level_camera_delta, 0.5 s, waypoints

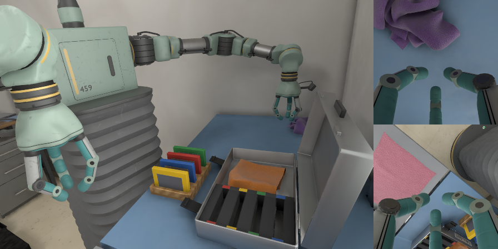R -231 212 314, 0 100 0, 29 0 96, 22, tips 0 -19 146, 17 10 146, -17 9 147. L 381 327 838, -1 100 -1, 43 0 -90, 28, tips 0 22 147, 19 -11 147, -19 -11 147. Base. Camera 1204, -4 35 93, 99 11 0

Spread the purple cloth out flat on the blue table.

R500500500500500500501t500499500i500500500m500500500 L546513568500507499500i500500500m500500500 B500500500
